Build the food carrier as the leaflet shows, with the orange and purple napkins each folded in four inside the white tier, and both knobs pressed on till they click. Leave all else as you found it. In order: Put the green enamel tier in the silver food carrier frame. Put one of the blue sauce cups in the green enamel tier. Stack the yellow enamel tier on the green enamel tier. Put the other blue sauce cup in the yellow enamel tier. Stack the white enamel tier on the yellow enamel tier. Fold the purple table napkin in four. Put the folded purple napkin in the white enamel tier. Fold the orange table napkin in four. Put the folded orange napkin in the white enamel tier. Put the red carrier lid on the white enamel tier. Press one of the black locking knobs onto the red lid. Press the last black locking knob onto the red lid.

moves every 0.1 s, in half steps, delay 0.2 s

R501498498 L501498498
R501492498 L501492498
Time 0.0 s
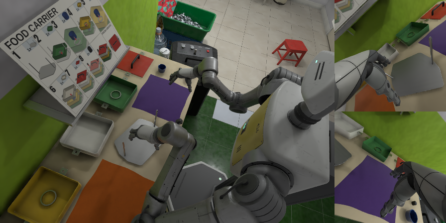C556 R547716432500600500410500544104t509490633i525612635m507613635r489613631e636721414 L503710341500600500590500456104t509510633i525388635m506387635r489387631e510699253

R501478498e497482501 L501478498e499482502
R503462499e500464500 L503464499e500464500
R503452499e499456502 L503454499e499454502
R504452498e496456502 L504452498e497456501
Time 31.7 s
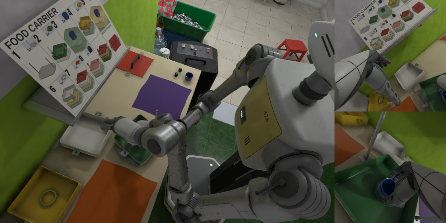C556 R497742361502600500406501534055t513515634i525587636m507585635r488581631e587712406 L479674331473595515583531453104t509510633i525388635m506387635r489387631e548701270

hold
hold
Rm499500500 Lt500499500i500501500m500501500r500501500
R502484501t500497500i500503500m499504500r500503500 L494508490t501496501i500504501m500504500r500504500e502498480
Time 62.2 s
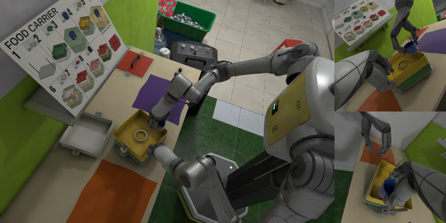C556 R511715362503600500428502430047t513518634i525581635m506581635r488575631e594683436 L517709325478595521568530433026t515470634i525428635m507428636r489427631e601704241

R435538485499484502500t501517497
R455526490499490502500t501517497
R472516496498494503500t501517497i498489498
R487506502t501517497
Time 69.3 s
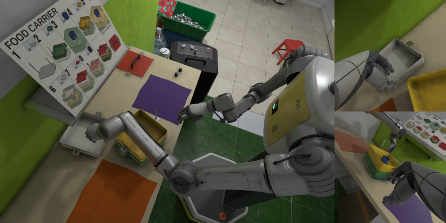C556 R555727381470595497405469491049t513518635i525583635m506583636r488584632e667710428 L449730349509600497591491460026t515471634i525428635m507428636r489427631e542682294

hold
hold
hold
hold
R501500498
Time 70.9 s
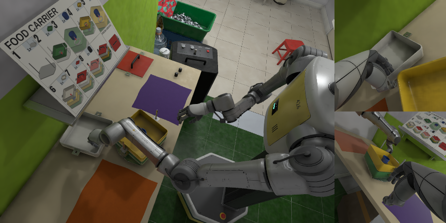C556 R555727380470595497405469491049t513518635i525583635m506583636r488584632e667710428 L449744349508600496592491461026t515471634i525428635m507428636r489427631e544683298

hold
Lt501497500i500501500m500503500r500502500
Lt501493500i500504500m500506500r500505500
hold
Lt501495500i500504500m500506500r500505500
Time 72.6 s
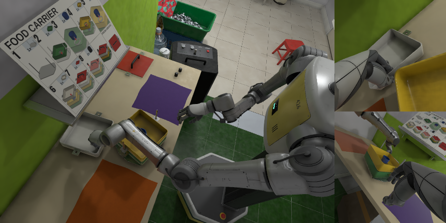C556 R555727380470595497405469491049t513518635i525583635m506583636r488584632e667710428 L449745349508600497592491461000t517456634i525442635m506444636r489446632e544683298

L504468498506500513500t507454470r501508496
L505458496507500516500t507454471r501507497
L505450496508498518500t506455471
L505446499510498519500t506455471i496528485r500507496
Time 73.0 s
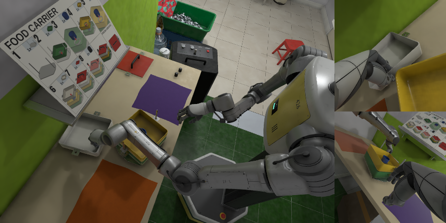C556 R555727380470595497405470491049t513518635i525583635m506583636r488584632e667710428 L449741349502600499592498460000t518455634i524441635m504444635r489447632e547687293

L505448499510500519500t506456472r500507496
L505448499509500521500t505457473i495530484
L505446499509500521500t505457472r501508496
L506448497509500521500t505457473i495530483m502516490e515512478
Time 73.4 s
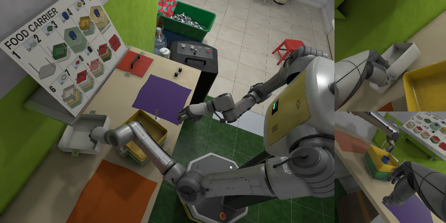C556 R555727380470595497405470491049t513518635i525583635m506583636r488584632e667710428 L449730349487599506591514461000t518454633i524439636m504444635r488447632e552692287

L505448499509500521500t505457473e516512479
L505450499509500521500t505457473
L505454499510500519500t504457473
L504464500507500516500t504457473r500509495
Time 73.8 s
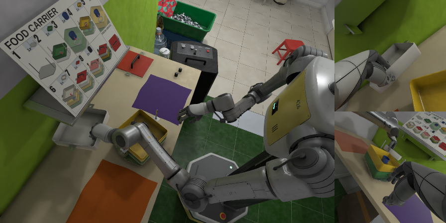C556 R555727380470595497405470491049t513518635i525583635m506583636r488584632e667710428 L450719349473596512588530462000t518454633i525440636m505444636r489447632e556695283

L504476500505500512500t504457473
L503488499t504457473
Lt504457473
Lt504457473
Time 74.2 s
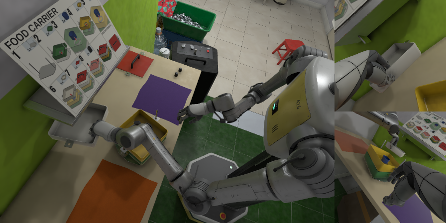C556 R555727380470595497405470491049t513518635i525583635m506583636r488584632e667710428 L450713349464592515585539464000t518454633i525440636m505444635r488447631e558696282

Lt504457473
L505494499501502503500t504458473
L520484493501510503500t503458474
L540474486499520502500t503458474
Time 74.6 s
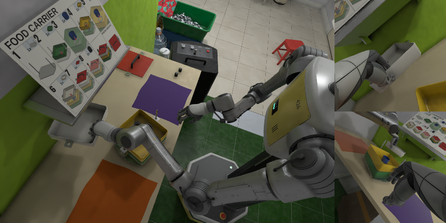C556 R555727380470595497405470491049t513518635i525583635m506583636r488584632e667710428 L450713349464592515585539464000t518454633i525440636m505444635r488447631e558696281

L564462481497530501500t503458474
L583454481496534500500t503458474i494530483
L593446487496532500500t503458474
L597446491497526498500t503458474
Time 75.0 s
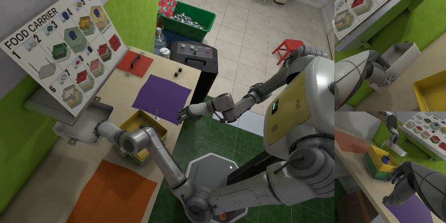C556 R555727380470595497405470491049t513518635i525583635m506583636r488584632e667710428 L460707346467592519577538449000t518454633i525440636m505444635r488447631e559695266

L597446496498522499500t503458474
L599446497498520499500t502458474
L602454494498520499500t502458475
L602470492498520499500t502458475
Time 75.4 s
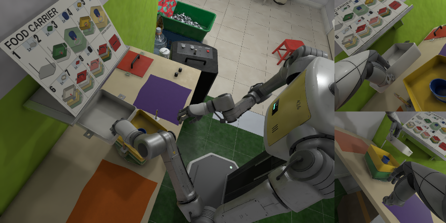C556 R555727380470595497405470491049t513518635i525583635m506583636r488584632e667710428 L481696345471593522566536435000t518454633i525440636m505444635r488447631e562692253

L595508483499516497500t502458475
L584542474501510498500t502458475
L564558472500506500500t502458475i494530483
L547558479500504500500t502458475
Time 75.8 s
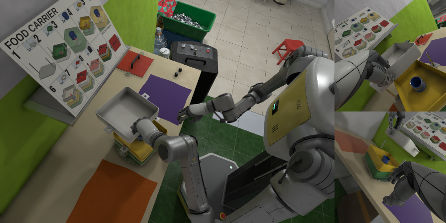C556 R555727380470595497405470491049t513518635i525583635m506583636r488584632e666710428 L502694342475594523558534426000t518454633i525440636m505444635r488447631e572694242

L531546486t502458475
L519528490503502499500t501458475
L512510495t501458475
L505500499t501459475
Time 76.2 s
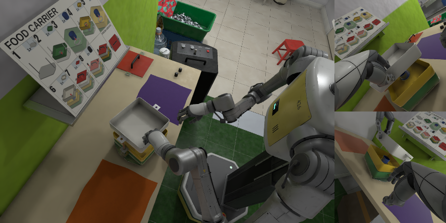C556 R555727380470595497405470491049t513518635i525583635m506583636r488584632e666710428 L511706337476594524556533424000t518454633i525440636m505444635r488447631e582696238

Lt501459475
Lt501459475m500517489
Lt501459475
Lt501459476m500517490
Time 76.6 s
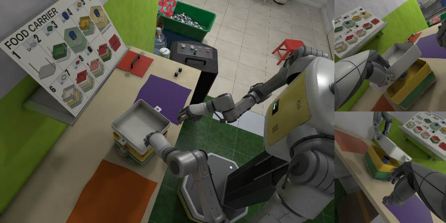C556 R555727380470595497405470491049t513518635i525583635m506583636r488584632e666710428 L511707337477594524556533424000t518454633i525440636m505444635r488447631e583696237

Lt501459475m499516490
L503496502t500459475
Lt500459476m500517490
Lt500459476m500517489
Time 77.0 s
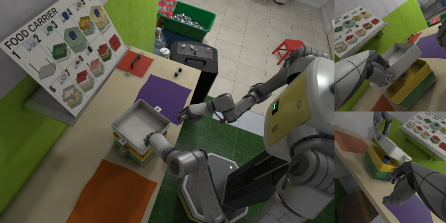C556 R555727380470595497405470491049t513518635i525583635m506583636r488584632e666710428 L511707337477594524556533424000t518454633i525440636m505444635r488447631e583696237

Lt500459476
Lt500459476r501509495
L503500499502500504500t500459476m498515491
L502506501t500459476
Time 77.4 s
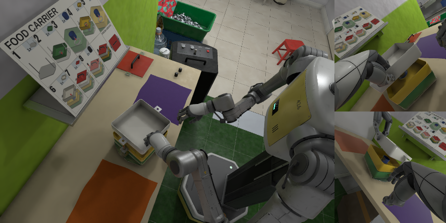C556 R555727380470595497405470491049t513518635i525583635m506583636r488584632e666710428 L511707337477594524556533424000t518454633i525440636m507444635r488447631e583696238

L502512501503500502500t500459476
L502514501t500459476i494531482
L503520499t500459476m498516490
L503528499t500460476
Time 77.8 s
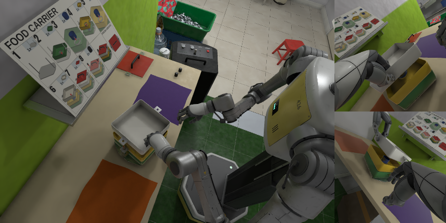C556 R555727380470595497405470491049t513518635i525583635m506583636r488584632e666710428 L511710337476594525556534425000t518454633i525440636m507444636r489447631e585697238

L503530499t500460476
L503524502t499460476m499517489
L503514502t499460476
Lt499460476
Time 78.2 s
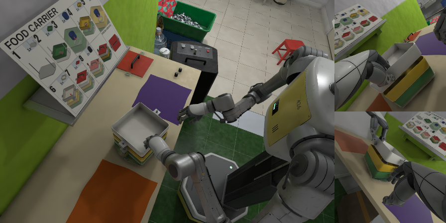C556 R555727380470595497405470491049t513518635i525583635m506583636r488584632e666710428 L511716337476594525556534425000t518454633i525440636m506444635r489447631e588699238

Lt499460476m499516490
Lt499460476
Lt499460476
L503498499500500500500t498478491i497517493m500509496r500504498
Lt500500501i500501500m501500500r500501500
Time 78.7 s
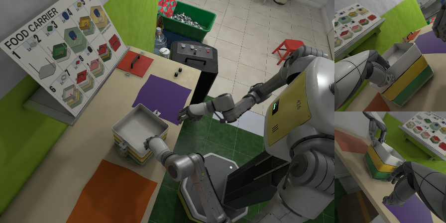C556 R555727380470595497405470491049t513518635i525583635m506583636r488584632e666710428 L511718337476594525556535425000t518454633i525440636m506444635r489447631e589699238

Lt500501500i500499500r500499500
L502498501m500499499
Lt500500499i500500499r500499499
Lt500500499i500500499m500499499r500499500
Lt499504499i500496499m500495499r500495500
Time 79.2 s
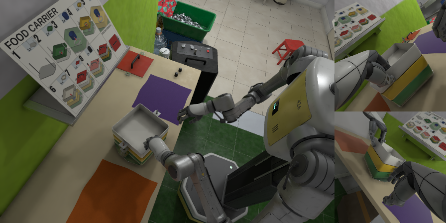C556 R555727380470595497405470491049t513518635i525583635m506583636r488584632e666710428 L511717337476594525556534425001t517457634i525438636m507442636r489445632e588699238

Lt499509500i500492500m500490500r500490500
Lt498510500m500492500r500490500
Lt499505501i500497500r500493500
R498502508501506498500 L503484499t499503501i500499500m500498500r500494500
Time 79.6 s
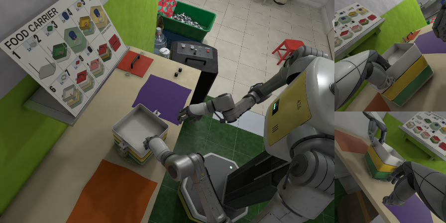C556 R555727380470595497405470491049t513518635i525583635m506583636r488584632e666710428 L511718337476594525556534425013t516463633i525432635m506435635r489438631e589699238

R492508526499514495500 L502458501m500498500
R487514543496522491500 L500434507498498499500t499504500i500497500m500496500r500495500
R481518556498530487500 L502422517496494495500t499507500i500494500m500493500r500493500
R479520561498534487500e474506485 L501426538491488488500t499509500i500491500m500490500r500491500
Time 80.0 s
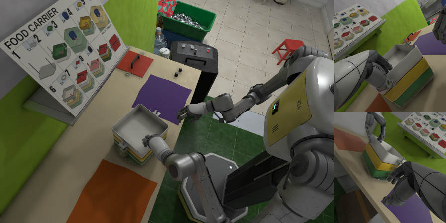C556 R554728384472596498404472498049t513518635i525583635m506583636r488584632e665711426 L511711337476594525556534425021t516468634i525430635m506431635r489431631e584698239

R478520563498534487500e470506488 L501444563488482481500t498511500i500489500m500489500r500489500
R478520566496532486500 L501466574486480480500m500492500r500492500
R479520564496532486500 L501482567487482483500i500496500
R480520562499534486500 L503490550489488487500
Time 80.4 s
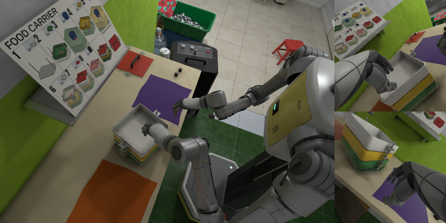C556 R549733398482598501404483523049t513518635i525583635m506583636r488584632e660712423 L511698347483597516567523430043t514478634i525419635m507420635r489419631e568698256

R479518560499534486500 L503498532492492493500
R481516554498530487500 L502502517496494495500
R482514547499526490500
R487512539500520493500
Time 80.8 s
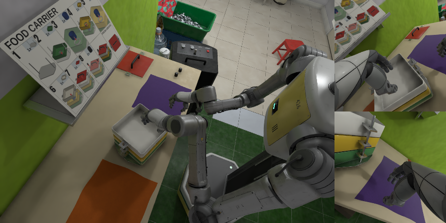C556 R545738412494600501412494546049t513518635i525583635m506583636r488584632e652713419 L511697357491599507575512435048t513481634i525417635m507417635r489417631e562697268

R492506526500514496500
R496502514500508496500
hold
hold
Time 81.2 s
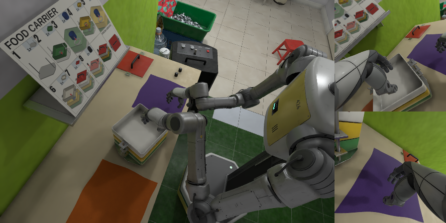C556 R542741419499600500419499558049t513518635i525583635m506583636r488584632e647713418 L511697357492599507575511435048t513481634i525417635m507417635r489417631e561697268

hold
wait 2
L501500498
hold
hold
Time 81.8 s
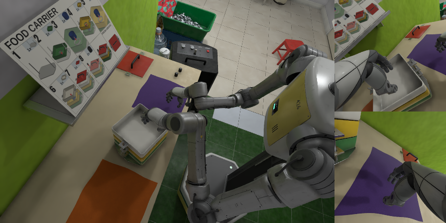C556 R542741419500600500419500558049t513518635i525583635m506583636r488584632e647713418 L511698357492599507575511435048t513481634i525417635m507417635r489417631e562697268

hold
B500497501
B500489505
B501478511
B503466517
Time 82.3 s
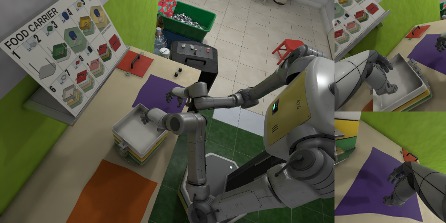C556 R542741419500600500419500558049t513518635i525583635m506583636r488584632e647713420 L511698357492599507576511435048t513481634i525417635m507417635r489417631e563697269

R504500509499500502500 B504456522
B504448526
R503500502 B504443529
B505439531
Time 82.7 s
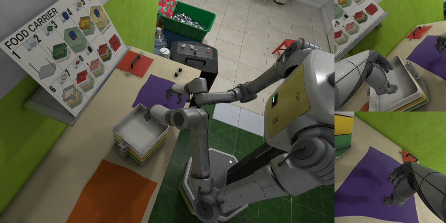C556 R541741429500600500415500553049t513518635i525583635m506583636r488584632e646713438 L514698365491599507579511440048t513481634i525417635m507417635r489417631e572697282

B505436532
B505437532
B505439531
B505444528
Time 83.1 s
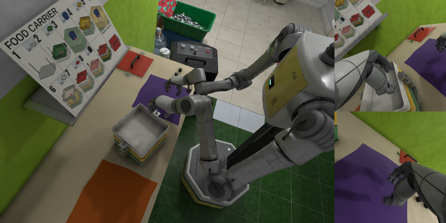C556 R540741444500600500411499545049t513518635i525583635m506583636r488584632e643713463 L519698378491599506585511448048t513481634i525417635m507417635r489417631e584697301

B504451525
B503459521
B502469516
B501480510
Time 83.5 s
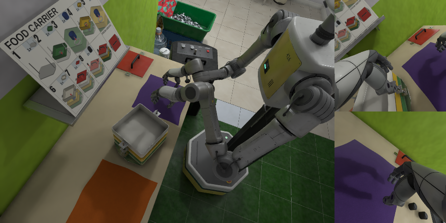C556 R536741458500600500407500537049t513518635i525583635m506583636r488584632e638713484 L521698390490599505589511455048t513481634i525417635m507417635r489417631e592697317

B501491504
hold
hold
hold
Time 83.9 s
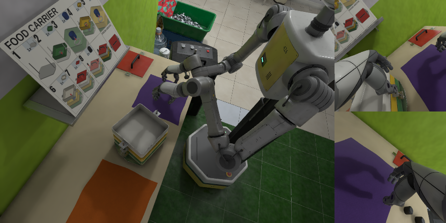C556 R535741462500600500406500535049t513518635i525583635m506583636r488584632e637713488 L522698394490599505590511457048t513481634i525417635m507417635r489417631e594697321

hold
hold
R501498505 L499518518498498499500
R503496506 L494542531499498497500
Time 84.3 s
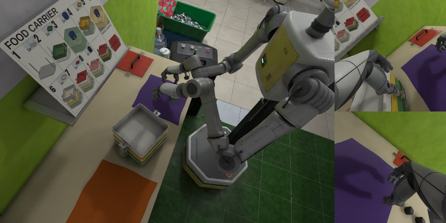C556 R535741462500600500406500535049t513518635i525583635m506583636r488584632e637713488 L522698393490599505590511457048t513481634i525417635m507417635r489417631e594697321

L490562541498498496500
L491574543498496496500
L491582543499494495500
L492586542499494495500
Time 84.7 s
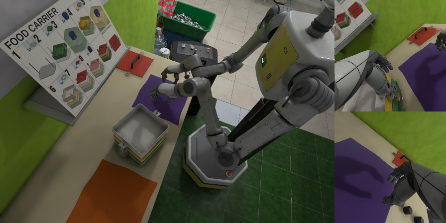C556 R535741463500600500406500535049t513518635i525583635m506583636r488584632e637713489 L520708400493600503591508459048t513481634i525417635m507417635r489417631e595700328

L492586537498496496500
L494584534499496497500
L495574529499496497500
L496560523499496497500
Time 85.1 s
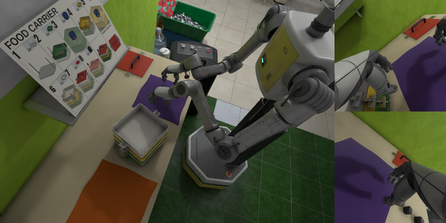C556 R535741463500600500406500535049t513518635i525583635m506583636r488584632e637713489 L518727409497600501593503462048t513481634i525417635m507417635r489417631e598704336

L498542515
L500526507500500500500
L502512501
hold
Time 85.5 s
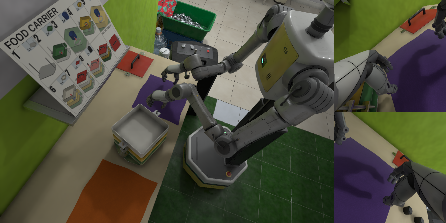C556 R535741463500600500406500535049t513518635i525583635m506583636r488584632e637713489 L517740414499600500593501464048t513481634i525417635m507417635r489417631e600705341

hold
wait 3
L501496498
hold
hold
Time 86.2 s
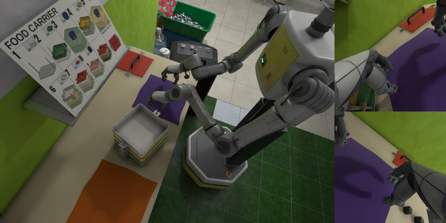C556 R535741463500600500406500535049t513518635i525583635m506583636r488584632e637713489 L517741414499600500593501464048t513481634i525417635m507417635r489417631e600705341

hold
R509510496499502502500 L510510499
R516522496 L516522496500498500500e510504494
R514528496 L514528496
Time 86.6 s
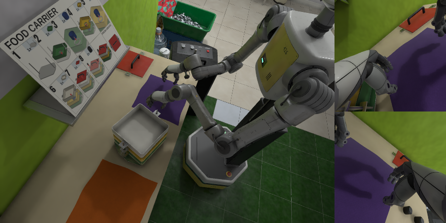C556 R536742462499600500407499536049t513518635i525583635m506583636r488584632e638713489 L517741413499600500593501464048t513481634i525417635m507417635r489417631e601706340

R506528497 L507530500
R504526498 L503528499
R503520499 L501520498
L503510499
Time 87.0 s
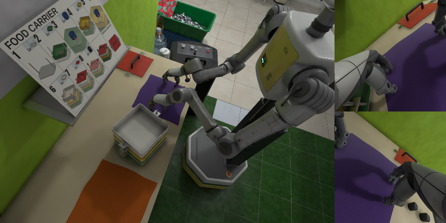C556 R538748462499600500407499536049t513518635i525583635m506583636r488584632e641714488 L519748413499600500594501465048t513481634i525417635m507417635r489417631e603707340

hold
Rt500500499 Lt500501500
R500506500
hold
Rt500501500 Lt500501500
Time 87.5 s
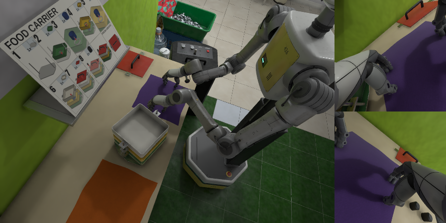C556 R538749462499600500407499536049t513517634i525583635m506583635r488584632e641714488 L519749413499600500594501465048t513481634i525417635m507417635r489417631e603707340

Ri500499500m500499500r500498500 L503506499t500498500i500502500m500501500r500502500
Rt501504500i500496500m500495500r500495500 Lt501495500i500505500m500505500r500505500
Rr500495500
Ri500496500r500495500 Li500505500m500505500r500505500
Rt501504500i500496500m500496500r500495500 Lt501495500i500505500m500505500r500505500
Ri500496500m500496500r500495500 Li500505500r500505500
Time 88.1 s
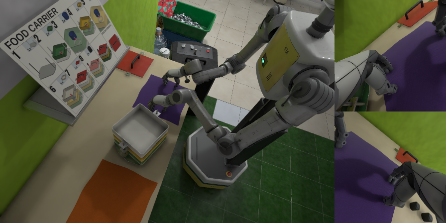C556 R538749462499600500407499536044t513519634i525579635m506579635r488579632e641714488 L519749413499600500594501465043t513480634i525421635m507422635r489421631e603707340

Rt501504500i500496500m500496500r500495500 Lt501494500i500505500m500505500r500505500
Ri500496500m500496500r500494500 Li500505500m500505500r500505500
Rt501504500i500496500m500496500r500494500 Lt501493500i500505500r500505500
Rt501504500i500496500m500496500r500494500 Lt501493500i500505500m500505500r500505500
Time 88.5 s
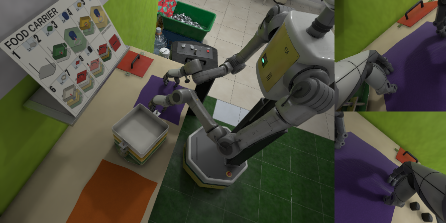C556 R538749462499600500407499536038t514521634i525575635m506574635r488573632e641714488 L519749413500600500594500465037t514480634i525426635m506427635r489427631e603707340

Ri500496500m500496500r500494500 Lt501492500i500505500m500505500r500505500
Rt501504500i500496500m500496500r500494500 Lt502491499i500505500r500505500
Rt501504500i500496500m500496500r500494500 Lt502490499i500506500m500505500r500505500
Ri500496500m500496500r500494500 Lt502491499i500506500m500505500r500505500
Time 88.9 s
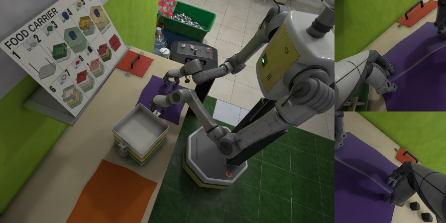C556 R538749462499600500407499536031t514523634i525570635m506570635r488565632e641714488 L519748413500600500594500465030t514478635i525431636m506433635r489434631e603707340

Rt501504500i500496500m500495500r500494500 Lt501494500i500506500m500505500r500505500
Rt501504501i500496500r500494500 Lt501495500i500506500m500505500r500505500
Rt501504501i500496500m500495500r500494500 Lt501496500i500506500m500505500r500505500
Rt501504500i500496500m500495500r500494500 Lt501495500i500506500m500505500r500505500
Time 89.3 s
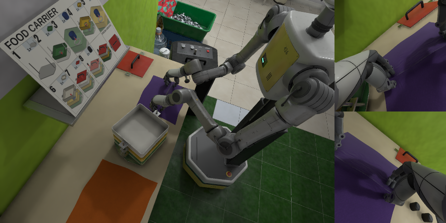C556 R537749462499600500407499536022t515527634i525565635m506565635r488558632e641714488 L519749413499600501594501465014t515469634i525439636m506439635r489440632e603707340

Rt501506500i500495500m500495500 Lt501494500i500506499m500505500r500506500
Rt501506500i500495500m500495500 Lt501494500i500506499m500505500
Ri500495500m500495500 Lt501493500m500505500
Rt501505500i500495500m500495500 Lt501491500
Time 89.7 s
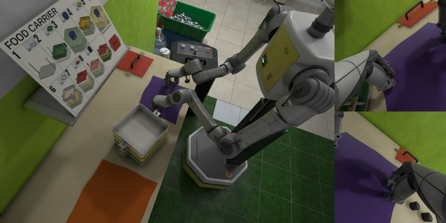C556 R538748462499600500407499536012t515532634i525560635m506559635r488551632e641714488 L519748413499600500594501465005t516466635i525445636m506445635r489447632e603707340

Rt501506500i500495500m500495500 Lt501491498i498503499m500502499
Rt501506500i500495499m500495500 Lt502483495i497509497m499506497
Rt501505499i499497499m500499499 Lt503477492i496513495m499508496
Rt501513497i498493498m500496498 Lt503475492
